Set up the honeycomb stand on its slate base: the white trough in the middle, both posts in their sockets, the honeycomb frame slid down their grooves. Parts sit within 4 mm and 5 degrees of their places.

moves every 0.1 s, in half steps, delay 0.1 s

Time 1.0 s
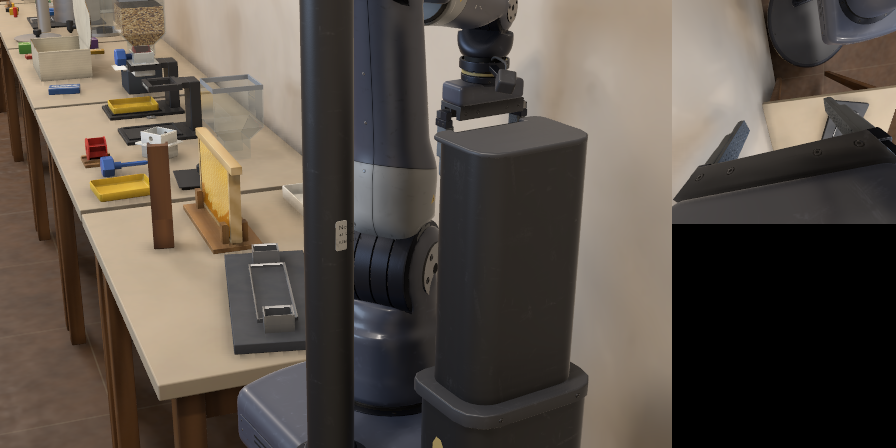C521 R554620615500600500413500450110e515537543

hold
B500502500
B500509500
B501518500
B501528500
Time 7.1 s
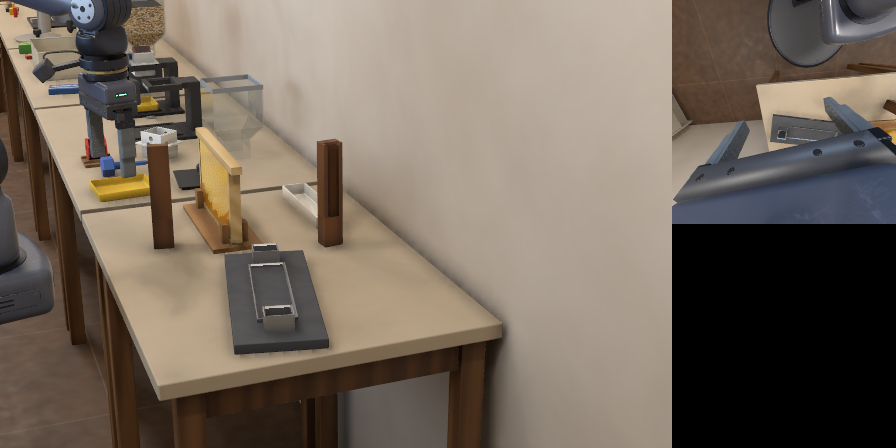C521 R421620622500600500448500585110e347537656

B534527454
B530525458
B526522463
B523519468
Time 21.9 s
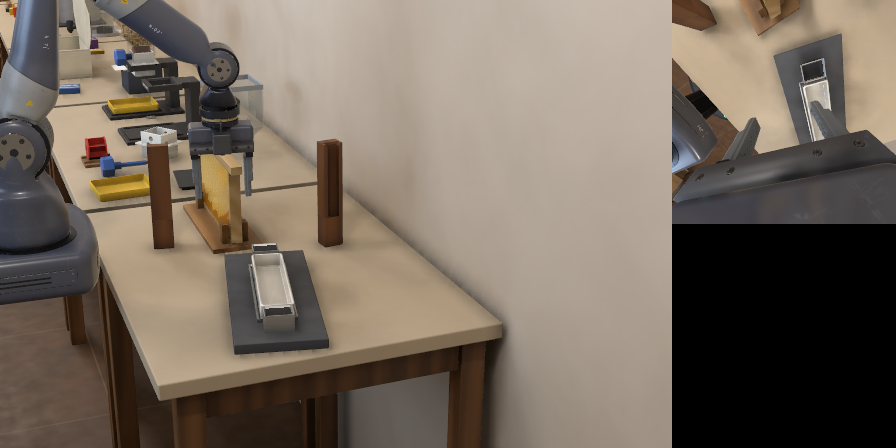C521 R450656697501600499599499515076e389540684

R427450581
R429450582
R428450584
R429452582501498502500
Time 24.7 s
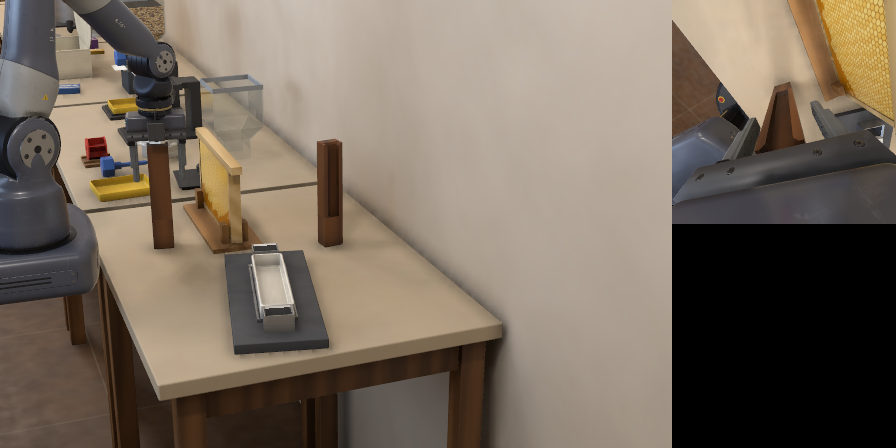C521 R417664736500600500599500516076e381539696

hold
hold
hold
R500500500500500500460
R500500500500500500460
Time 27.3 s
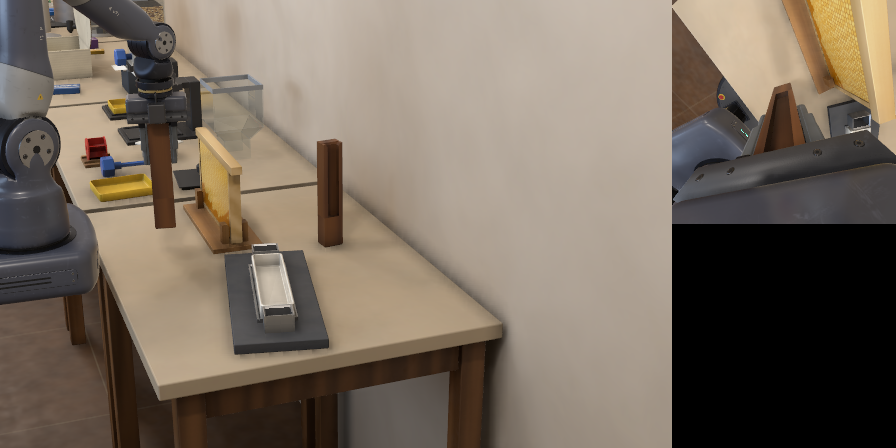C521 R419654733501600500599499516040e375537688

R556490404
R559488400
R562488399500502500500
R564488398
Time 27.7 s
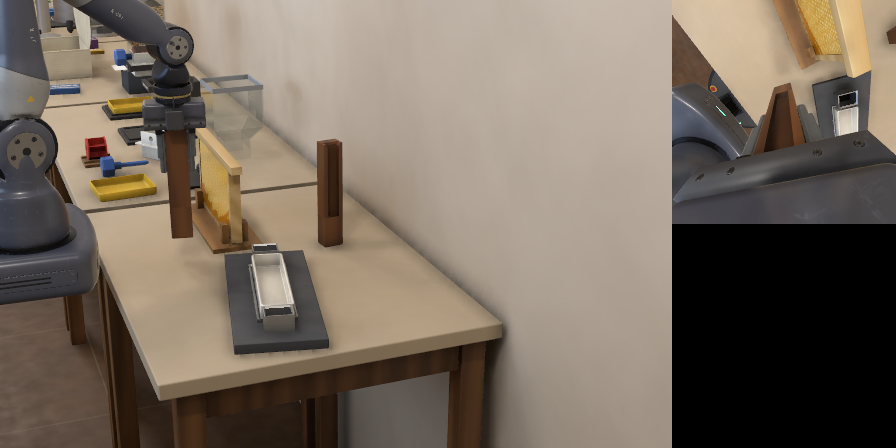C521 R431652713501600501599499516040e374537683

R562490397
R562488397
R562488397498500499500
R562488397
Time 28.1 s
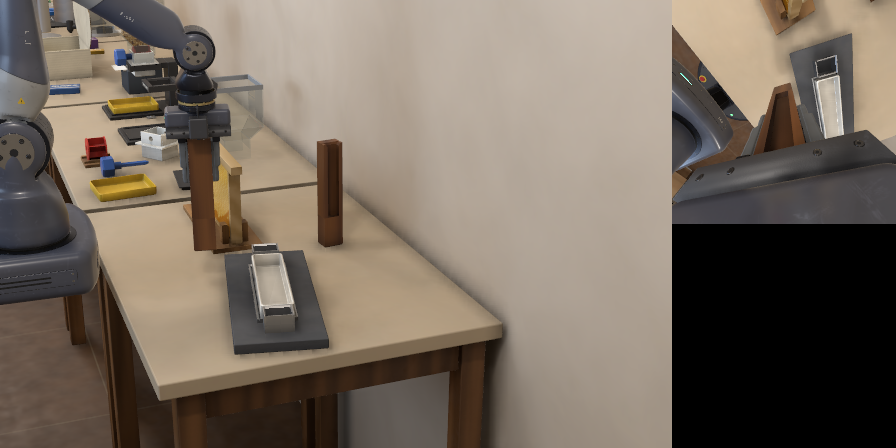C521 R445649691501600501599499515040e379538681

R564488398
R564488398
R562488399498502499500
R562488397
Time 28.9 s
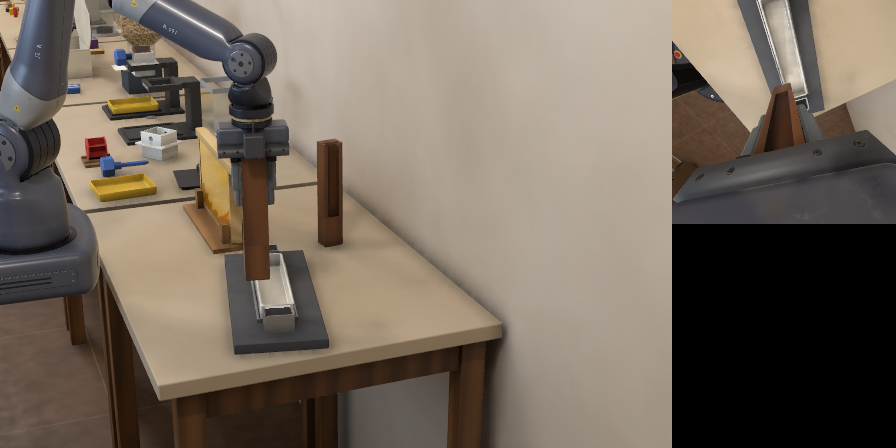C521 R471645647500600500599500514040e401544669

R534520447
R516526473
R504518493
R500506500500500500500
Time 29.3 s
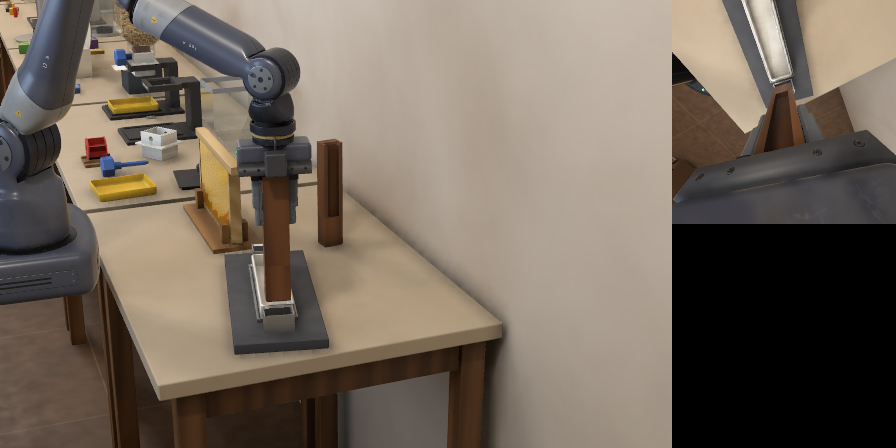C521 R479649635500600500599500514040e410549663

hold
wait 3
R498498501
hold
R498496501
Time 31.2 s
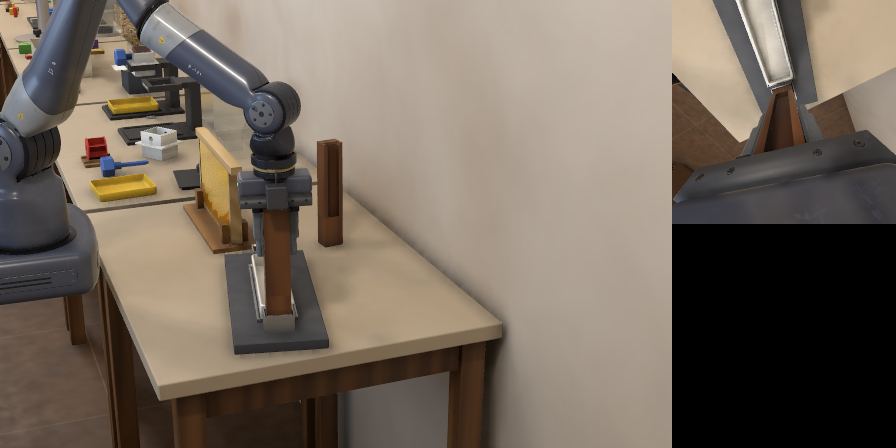C521 R479661635500600500599500514040e415552661

R498528501
R498520499
R498510499
R498502499
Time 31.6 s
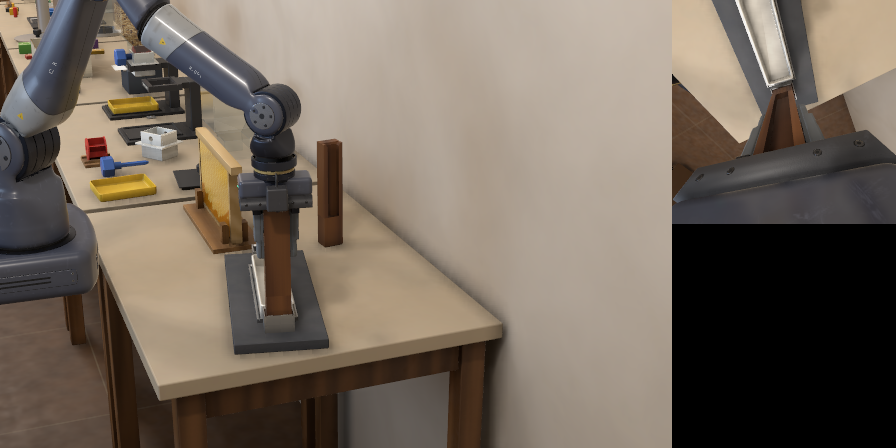C521 R479662635500600500599500514040e416553660

R498500499
hold
hold
R498500501500502500536
hold
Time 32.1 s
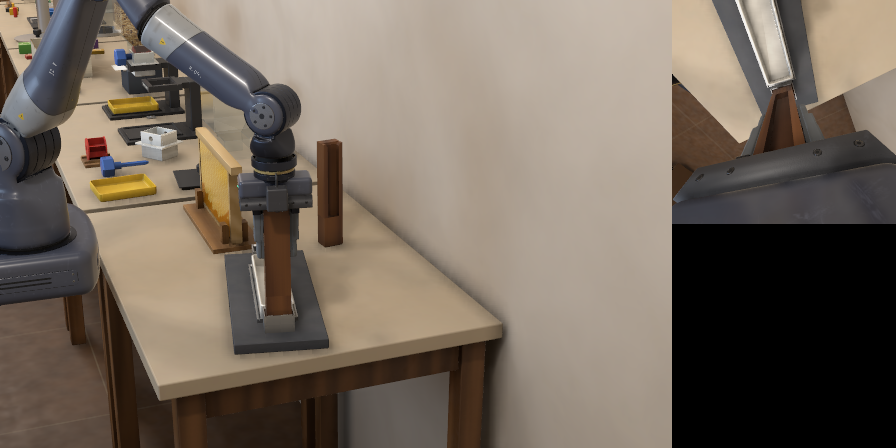C521 R479662635500600500599500514040e415553661

R498500499500500500500
R500500500
hold
hold
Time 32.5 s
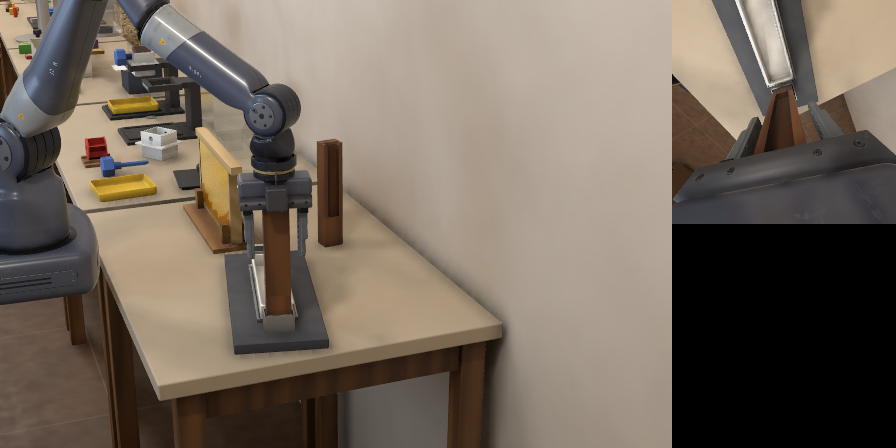C521 R479662635500600500599500514073e415553661

hold
hold
R500490500
R500470500
R498442499
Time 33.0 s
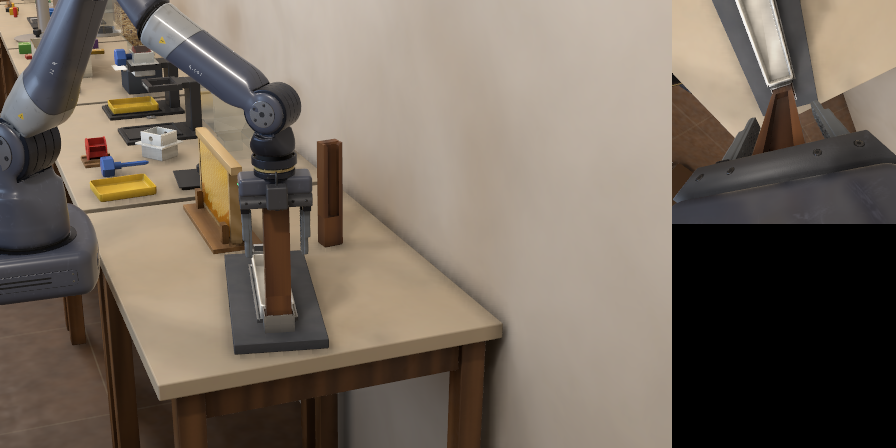C521 R479660635500600500599500514076e415552661

R498414499
R499398504
R501396511500498500500
R506414531500496500500
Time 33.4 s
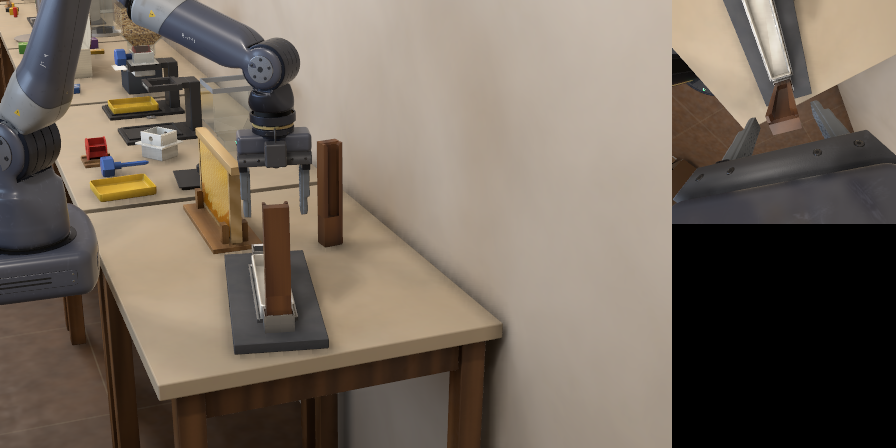C521 R479642636501600500599499514076e408548664

R511440563500494500500
R518466592500492500500
R521486608500490500500
R522500614500490500500
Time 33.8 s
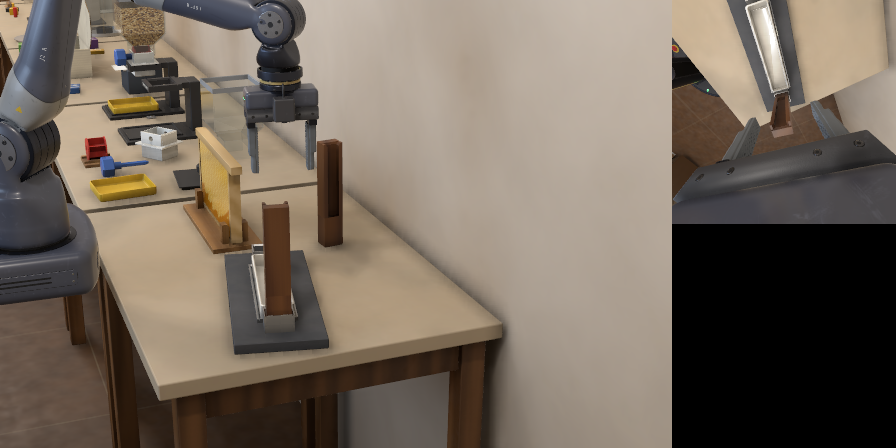C521 R482630651501600500598499519076e403545670

R522508614502488501500
R522512614502488501500
R521512616500488500500
R521512616500488500500
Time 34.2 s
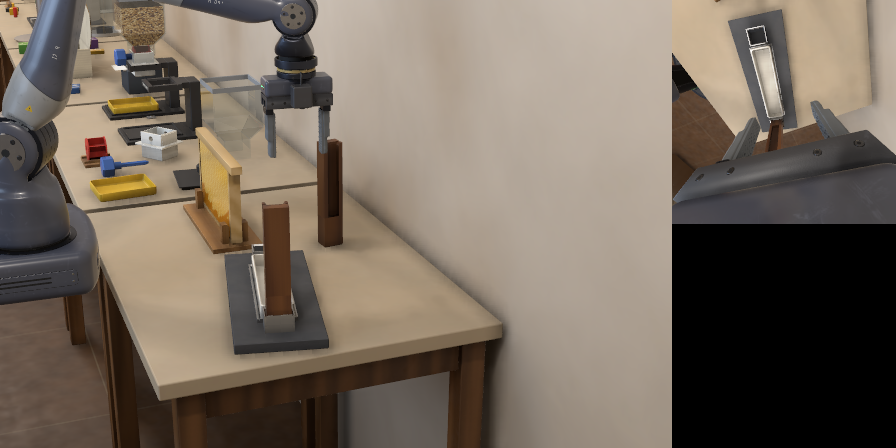C521 R487632676500600500596500527076e406545678

R522512614502488501500
R522512614502488499500
R522512614502488499500
R521512616500488500500
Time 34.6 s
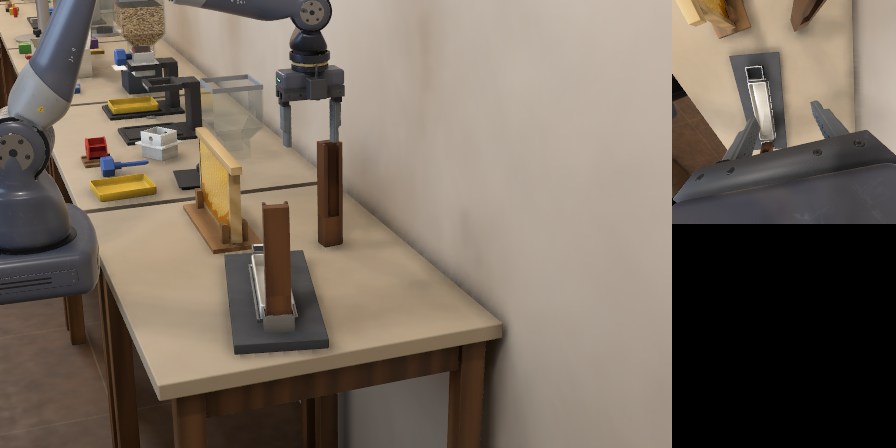C521 R492635701500600500593500536076e412548686

R522512614500490500500
R521512610502490499500
R520512605502490499500
R515508587500492500500
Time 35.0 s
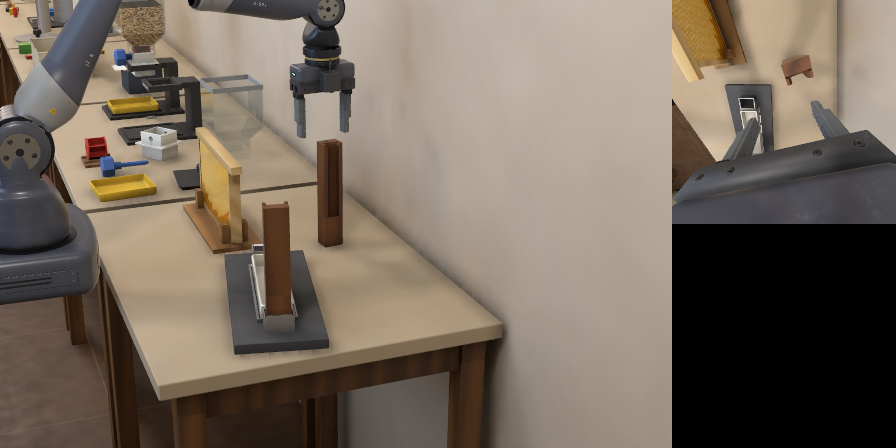C521 R497638726500600500590500544076e419555697

R512506562
R507502535
hold
hold
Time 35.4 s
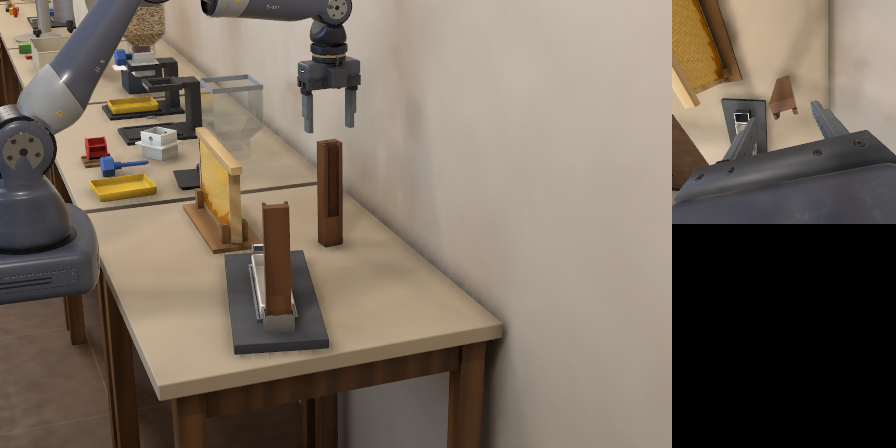C521 R499639738500600499589500546076e424561705

hold
hold
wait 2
R499498496
hold
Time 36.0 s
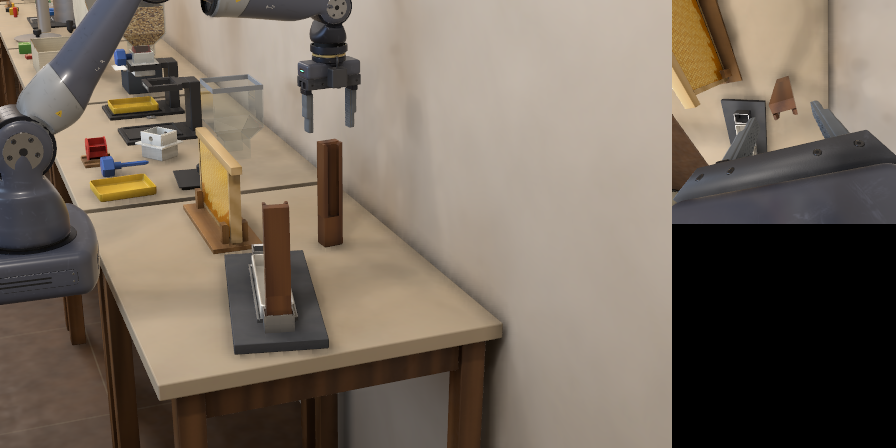C521 R499639738500600500589500546076e423561705

hold
hold
R497516497502498501500
R497538497
R497562497
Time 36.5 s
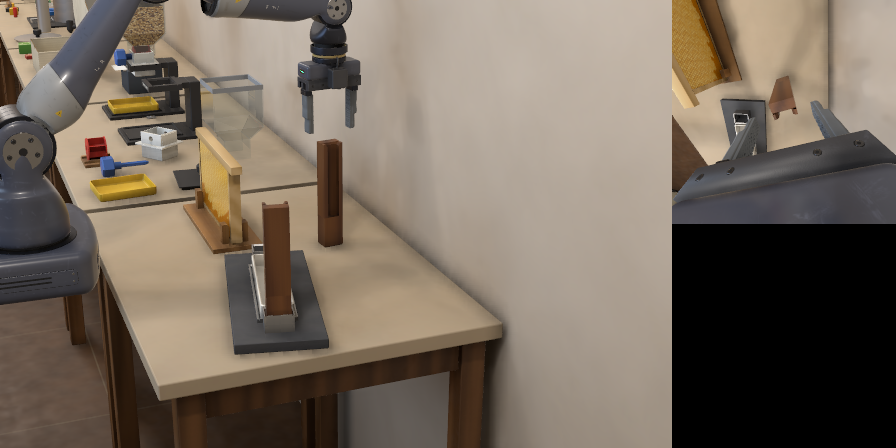C521 R499640738500600500589500546076e424561705

R496578499501500498500
R498582499
R498576499
R498558499
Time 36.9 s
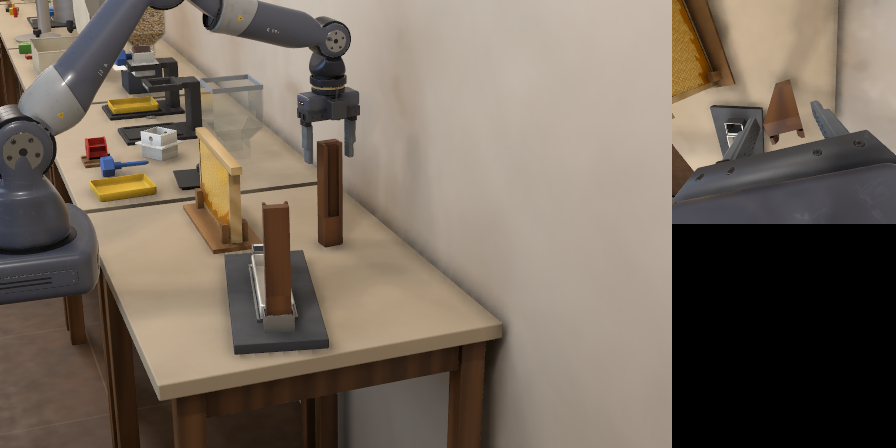C521 R499656738501600500588499547076e427564706

R497538497
R499518498
hold
hold
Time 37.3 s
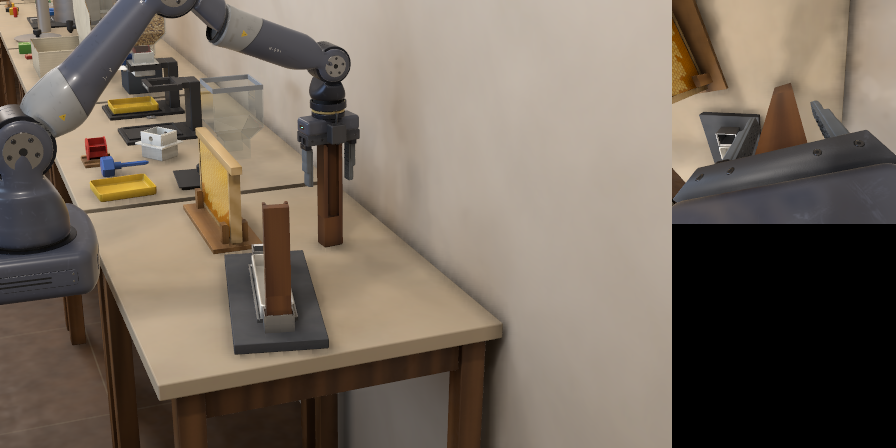C521 R499666738501600501588499547076e430567707

hold
R498498499500500500460
R498498499500500500460
R499498498500500500460
R499498498500500500460
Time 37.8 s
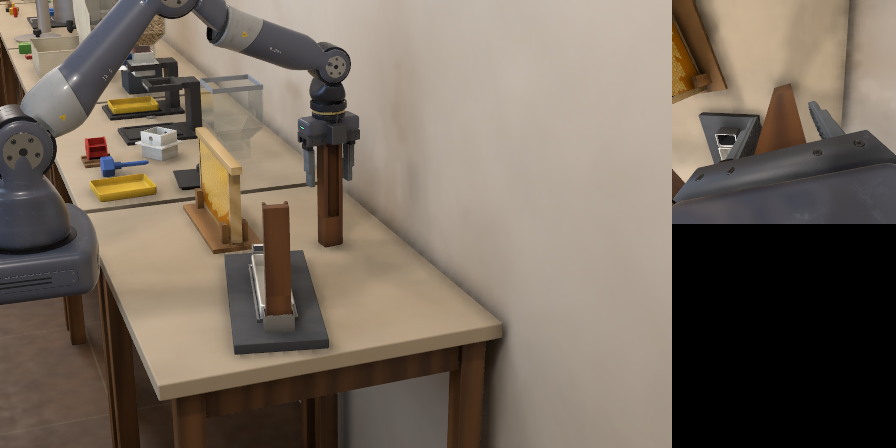C521 R499666738501600500588499547066e430567707

R499498498500500500460
R498498499500500500460
R498498499500500500460
hold
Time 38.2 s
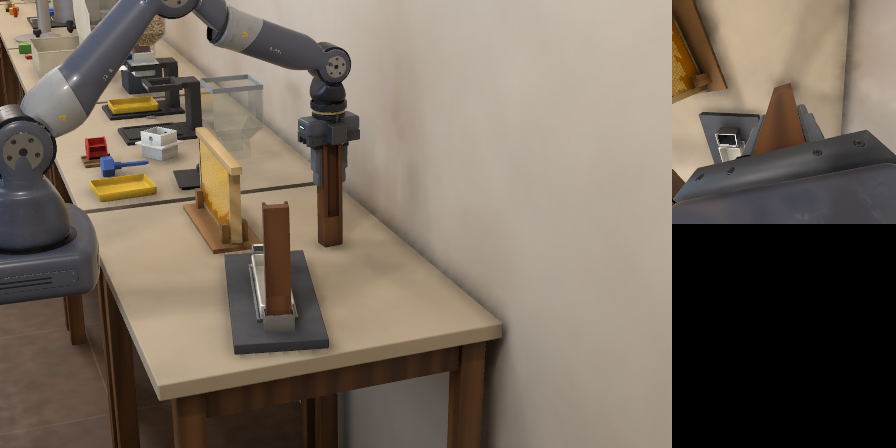C521 R499666738500600500588499547040e430567707

R499496498
R499486498
R499474498
R498460499
R498450499
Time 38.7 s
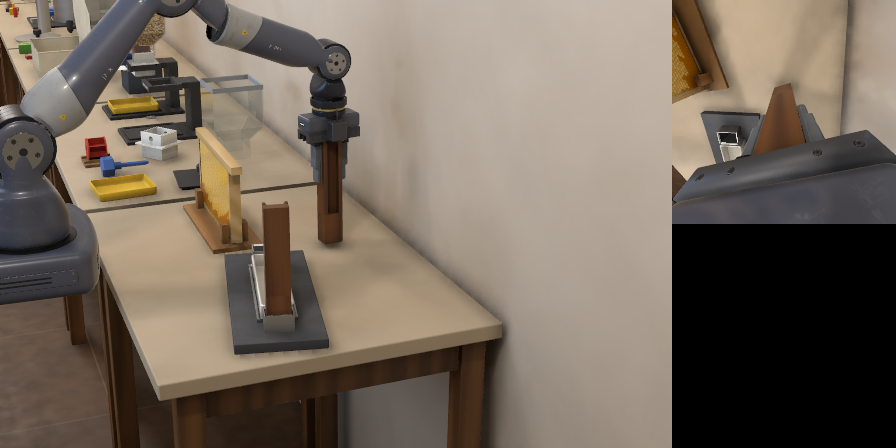C521 R499663738500600500588499547040e429567707

R498454499
R499470498
R499484498
hold
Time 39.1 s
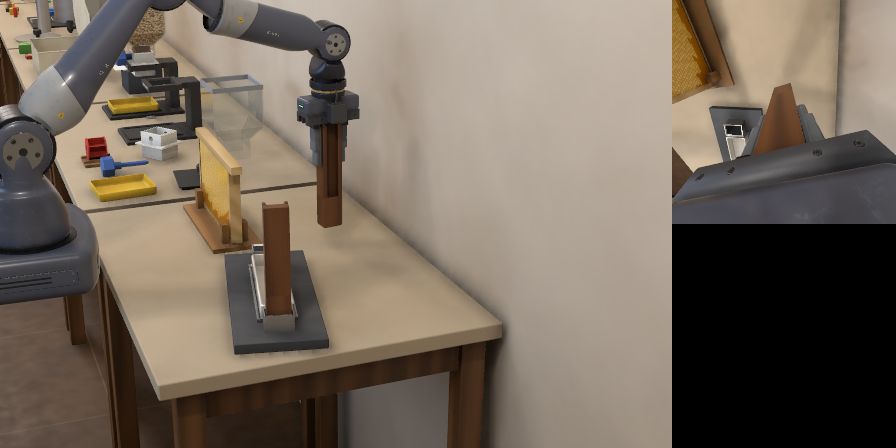C521 R499655738500600500588500547040e427564706

hold
hold
R493484494500502500500
R486468484500506500500
R467462462500510500500
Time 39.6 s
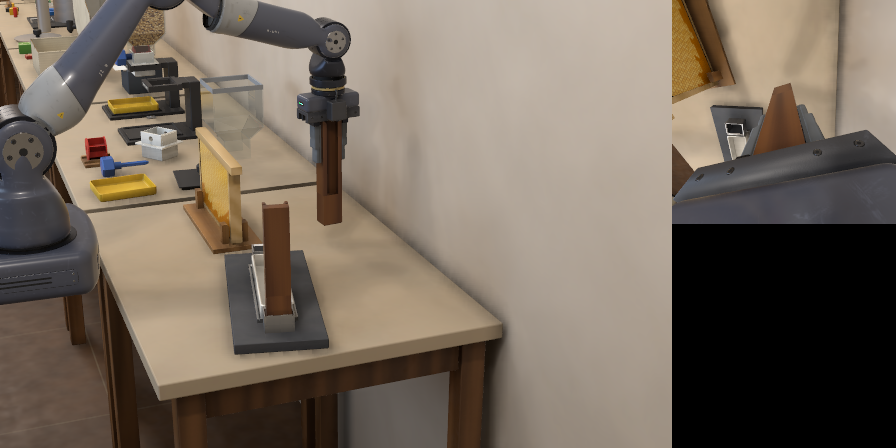C521 R498654737500600500589500546040e426563706

R450466442500516500500
R436474426500520500500
R430482418500524500500
R428488417500524500500
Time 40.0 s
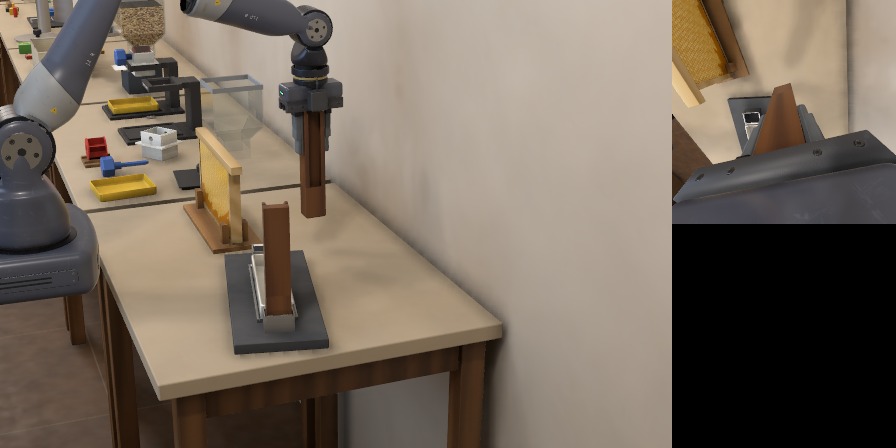C521 R489647726501600500593499536040e416553698

R430490418500524500500
R434498425500520500500
R445508439499516502500
R466518459499510502500
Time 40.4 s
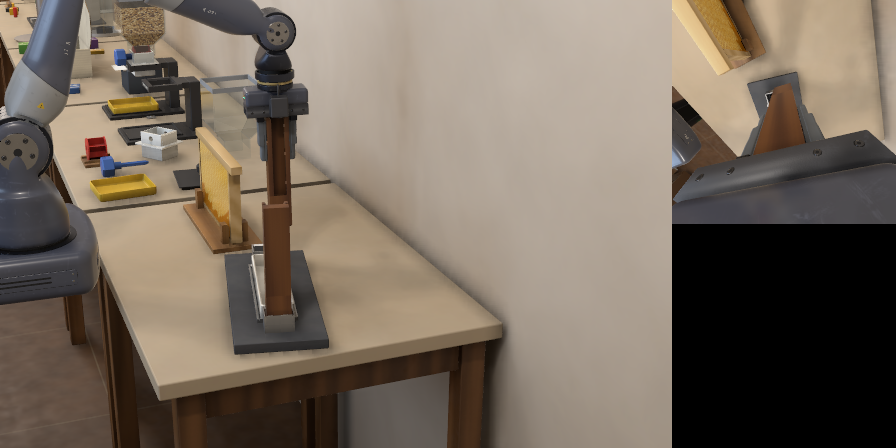C521 R474645709501600501598498520040e402544689

R485524481500506500500
R493518494
hold
R501498498
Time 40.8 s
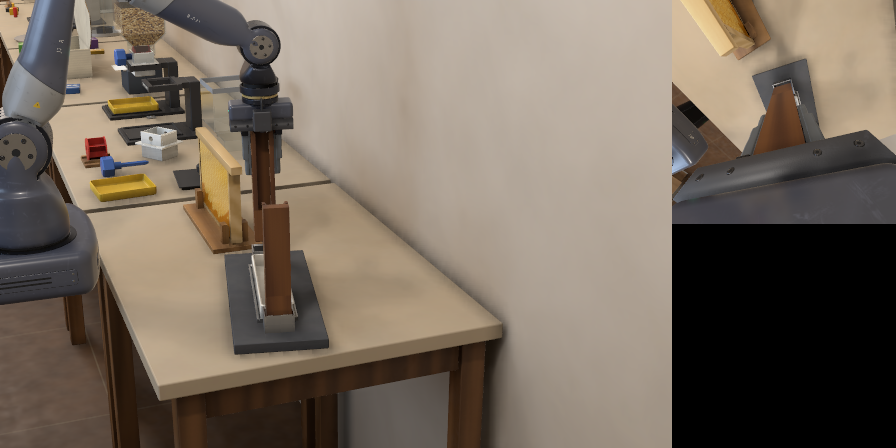C521 R469650704501600501599499514040e400543687

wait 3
R500498500
R499498502
hold
hold
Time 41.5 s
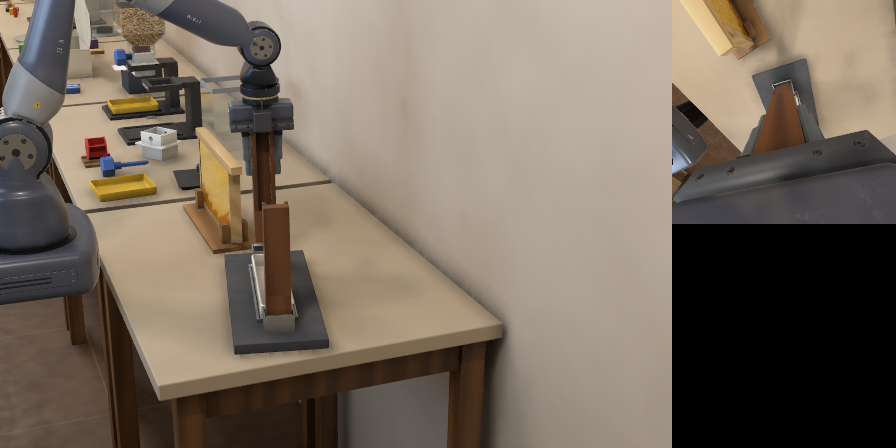C521 R470650704501600501599499514040e401543688

hold
R499510498
R499522496
R499526498
R498524499
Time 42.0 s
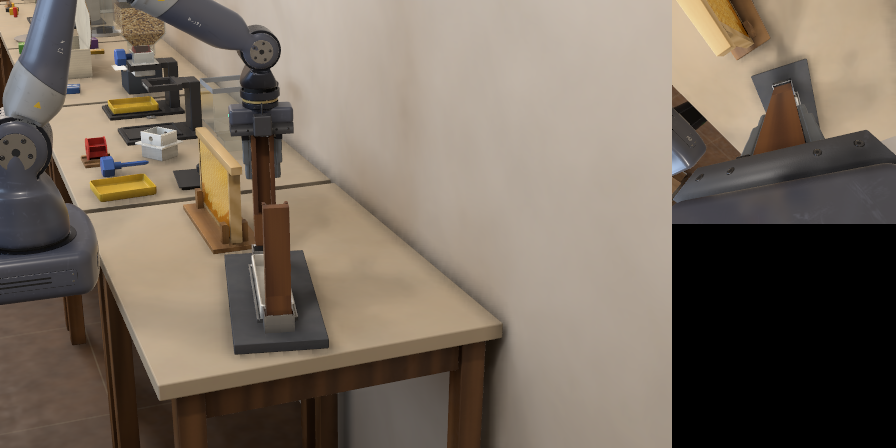C521 R470652704501600501599499514040e402544688

R498530499
R499534498
R499538498
R499534498
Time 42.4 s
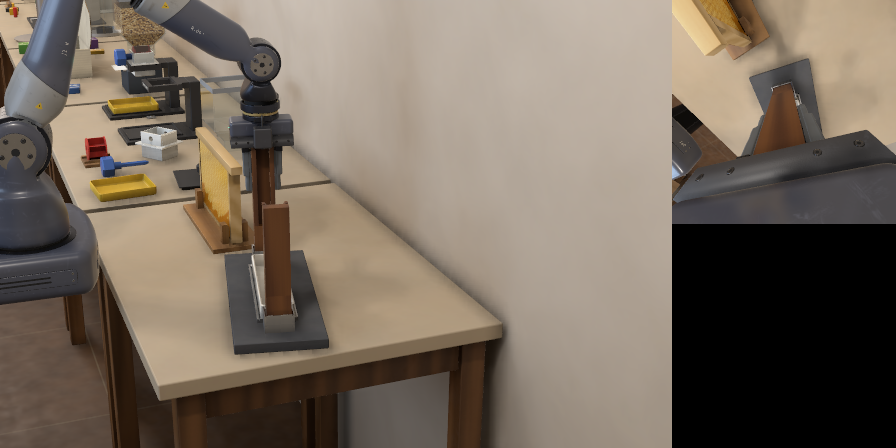C521 R469658704501600501599499514040e405545689

R500530500
R500526500
R499526498
R499522498
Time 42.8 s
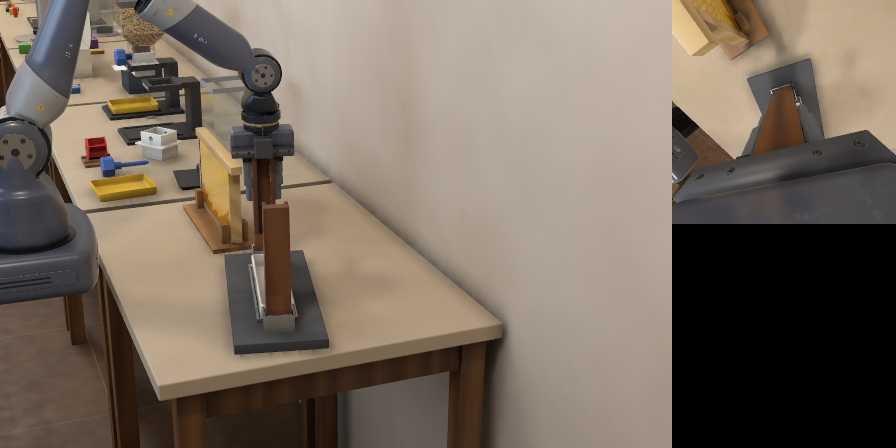C521 R469662704500600500599500514040e408547689

R499512498
R499504498
R499500498
hold
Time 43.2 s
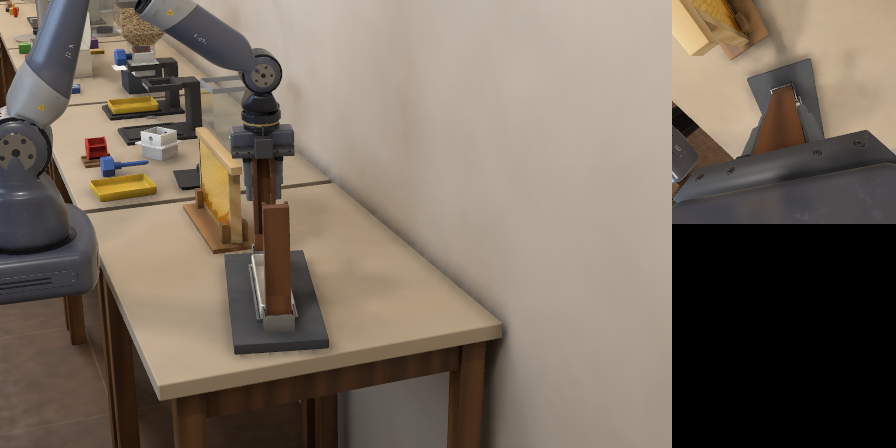C521 R469662704500600501599500514040e408547689

hold
R498502499500500500520
hold
hold
hold
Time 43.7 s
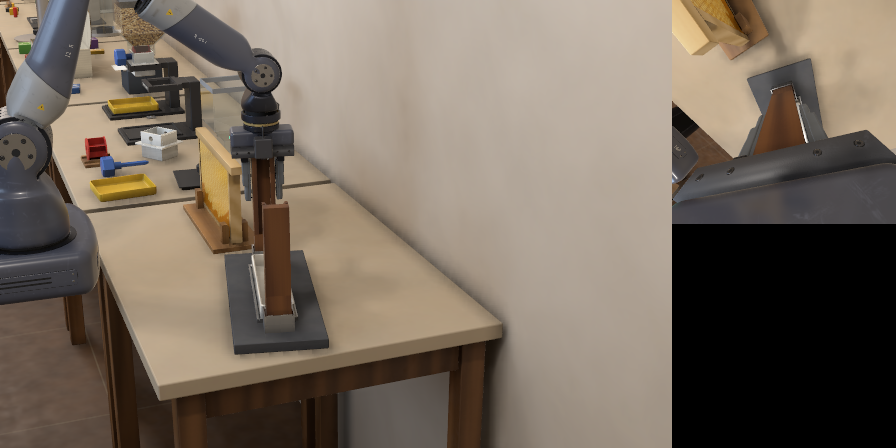C521 R469662704500600501599499514049e408547689

hold
hold
R498492499
R498472499
R501444498
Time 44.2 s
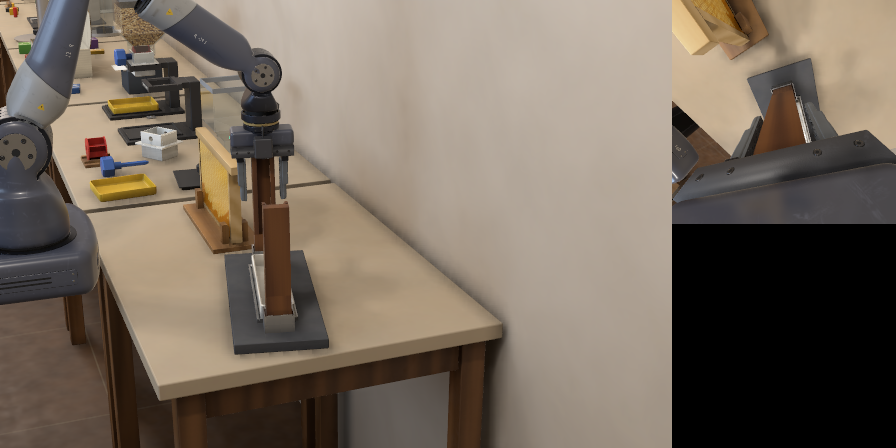C521 R469661704500600500599500514060e407546689

R501416498
R498404501
R494406507
R487430525500498500500
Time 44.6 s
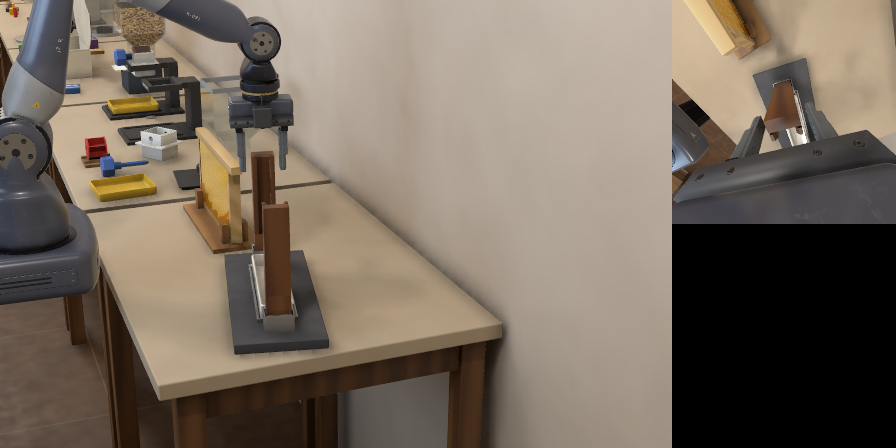C521 R469645704501600501599499514060e398542687

R475462553500494500500
R463488581499492502500
R454502597499490502500
R452510603500490500500
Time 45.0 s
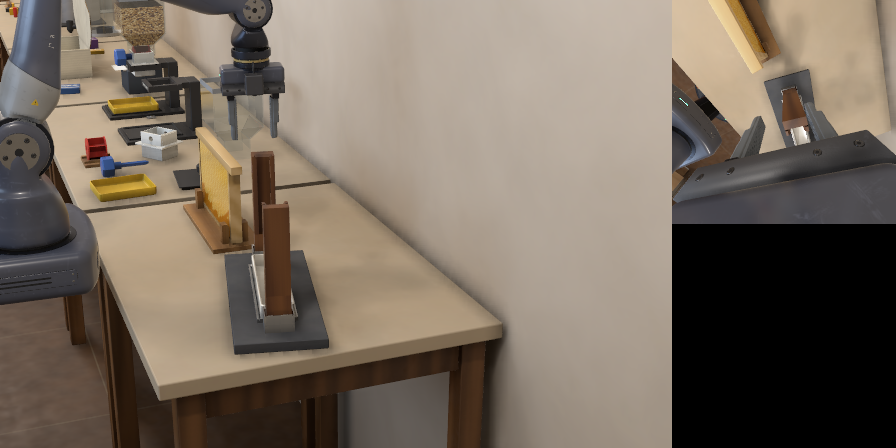C521 R464636715500600500598500518060e392541689

R450512604500490500500
R450512604502488501500
R452510605502488501500
R452512603502490501500
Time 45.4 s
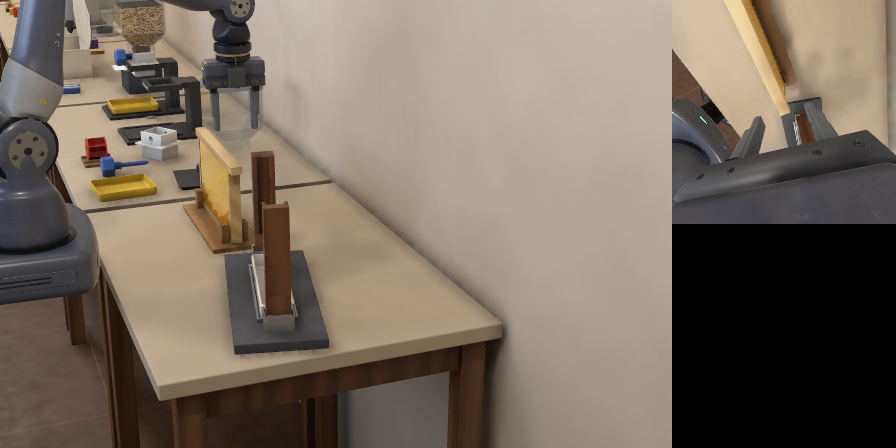C521 R454638737500600500597500526060e390541695

R454512595500490500500
R461508580500492500500
R472506556502496501500
R485502531502498501500
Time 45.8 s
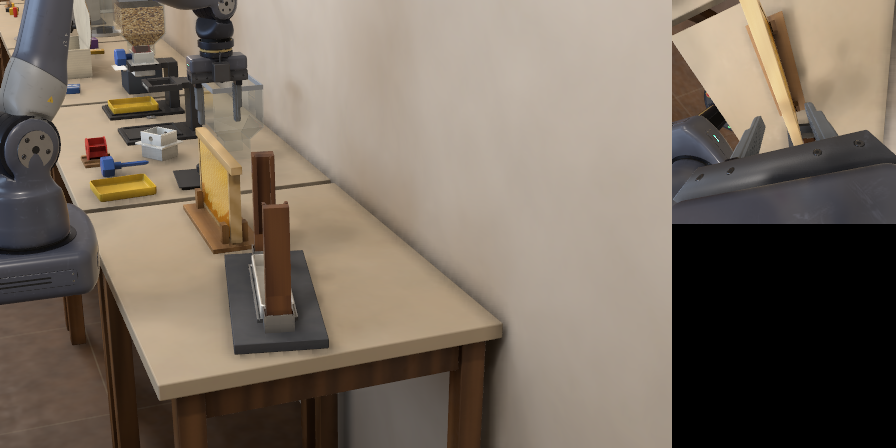C521 R444640758501600499594500533060e391543704

R495500511
hold
hold
hold
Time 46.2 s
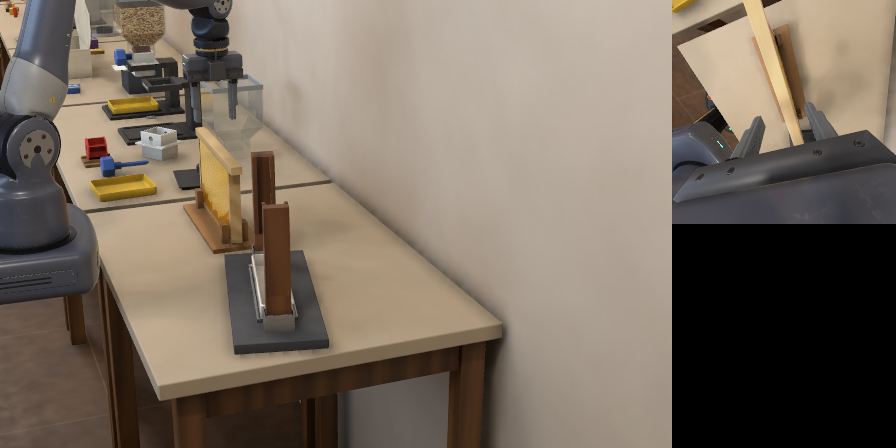C521 R442641763500600500594500534060e391544706

hold
hold
hold
R499498496
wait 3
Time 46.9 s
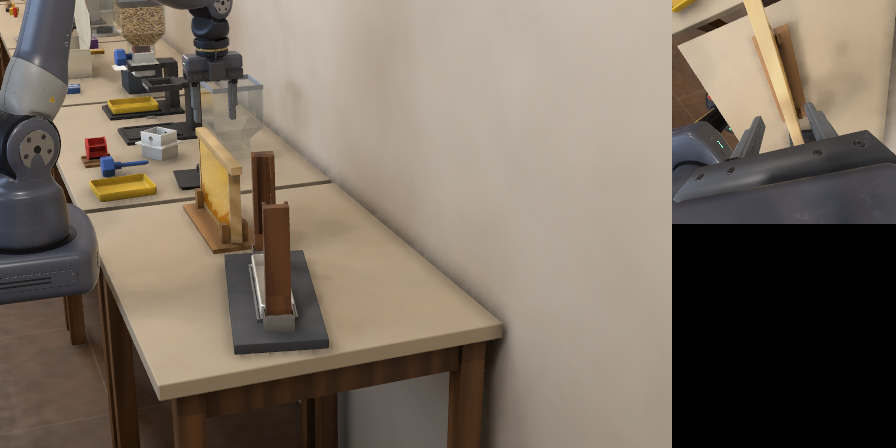C521 R442641762500600500594500534060e391544706

R501520498
R500542500
R500564500502498501500
R501574498
R501564498
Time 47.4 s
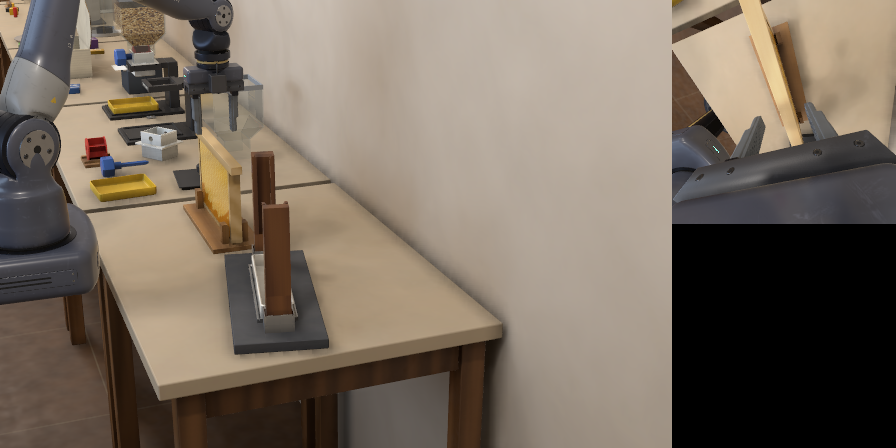C521 R442649763500600500594500534060e394546709

R501542498
R499520498
hold
hold
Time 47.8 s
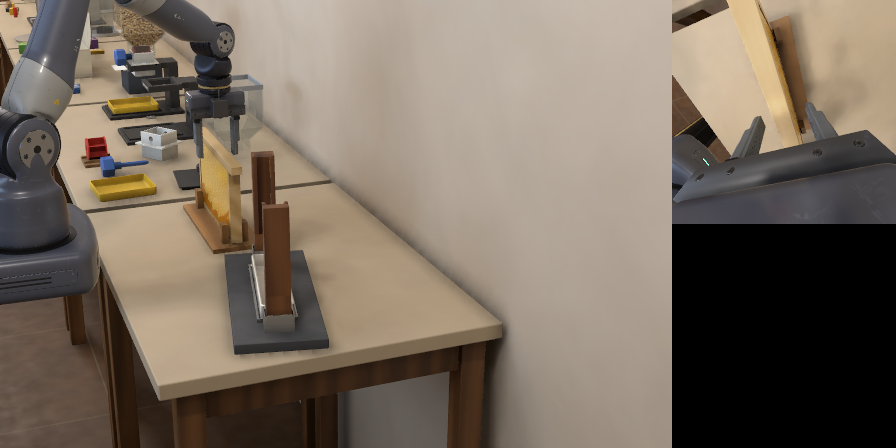C521 R442659763500600501594500534060e397548713

hold
hold
R501498498500500500460
R501498498500500500460
R499500498500500500460
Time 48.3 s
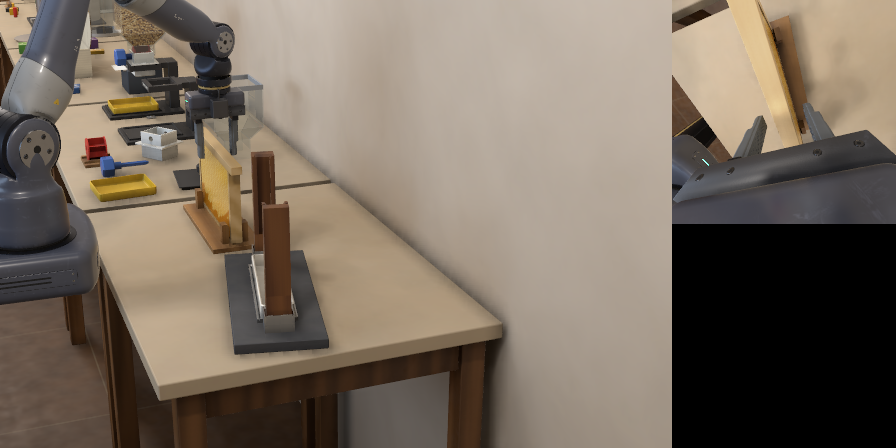C521 R442659763500600501594500534050e397548713

R499500498500500500460
R499498498500500500463
hold
hold
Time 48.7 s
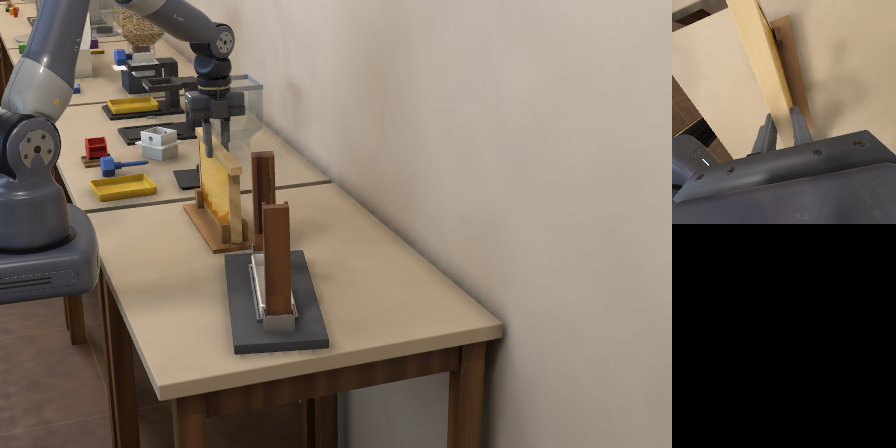C521 R442659762500600500594500534022e397548713

hold
R501494498
R501478498
R499454498
R499420496
R499392487501502498500
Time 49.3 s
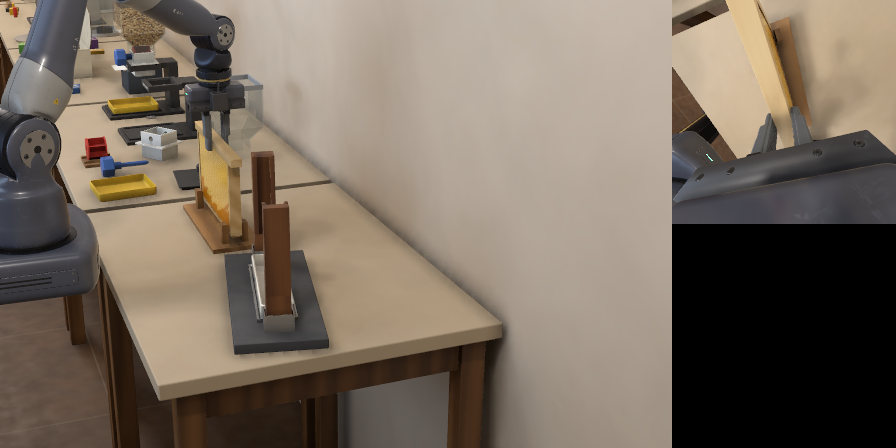C521 R442654762500600500594500534022e396547711

R502384465501504498500
R500392440502506499500
R503408418502506499500
R504420405500506500500
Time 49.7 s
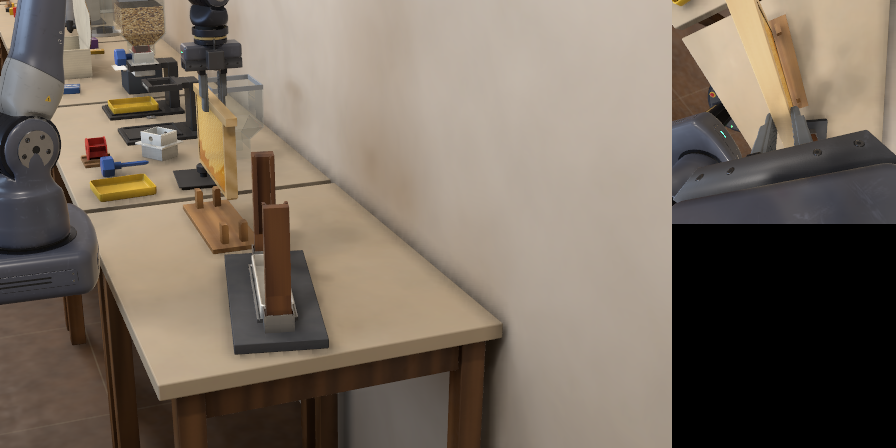C521 R443631753500600501595499531022e387541700

R508430398500506500500
R510438397500506500500
R514442392500506500500
R518446391498506499500
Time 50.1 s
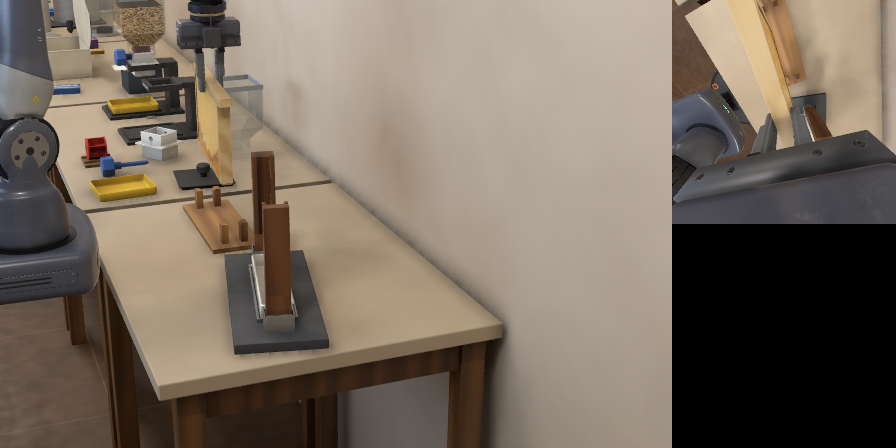C521 R444617732500600501596500527022e377538687

R527448391499508498500
R532448393501508498500
R540448395500506500500
R546448397498506499500
